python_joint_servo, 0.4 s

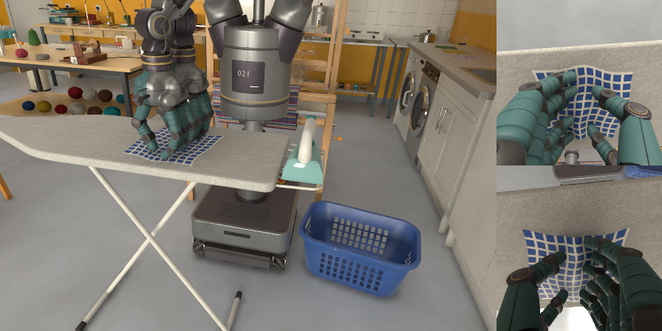R joints -2 54 3 106 -49 30 -37, 637 -101 909, 0 0 -100, 8 100 0, 57, tips 0 -45 232, 37 22 234, 0 41 234, -37 20 235. L joints -22 73 -5 69 -20 47 121, 770 -117 909, 0 0 -100, -7 -100 0, 32, tips 0 44 232, 37 -18 235, 0 -16 235, -37 -39 235. Torso joints 241. Camera 1642 345 1340, -87 -19 -46, -23 97 3
right.servo_j([-0.043, 0.935, 0.046, 1.855, -0.848, 0.530, -0.648])
right.gripper.move(0.057)
right.move_thumb(0.000, -0.045, 0.232)
right.move_index(0.037, 0.022, 0.234)
right.move_middle(0.000, 0.041, 0.234)
right.move_ring(-0.037, 0.020, 0.235)
left.servo_j([-0.381, 1.279, -0.090, 1.199, -0.340, 0.812, 2.104])
left.gripper.move(0.032)
left.move_thumb(0.000, 0.044, 0.232)
left.move_index(0.037, -0.018, 0.235)
left.move_middle(0.000, -0.016, 0.235)
left.move_ring(-0.037, -0.039, 0.235)
torso.move(0.241)

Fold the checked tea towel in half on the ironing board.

right.servo_j([-0.038, 0.939, 0.047, 1.852, -0.846, 0.529, -0.651])
right.gripper.move(0.027)
right.move_thumb(0.000, -0.022, 0.225)
right.move_index(0.037, 0.011, 0.231)
right.move_middle(0.000, 0.029, 0.232)
right.move_ring(-0.037, 0.008, 0.230)
left.servo_j([-0.373, 1.284, -0.084, 1.194, -0.337, 0.811, 2.097])
left.gripper.move(0.014)
left.move_thumb(0.000, 0.029, 0.228)
left.move_index(0.037, -0.010, 0.232)
left.move_middle(0.000, -0.007, 0.232)
left.move_ring(-0.037, -0.031, 0.233)
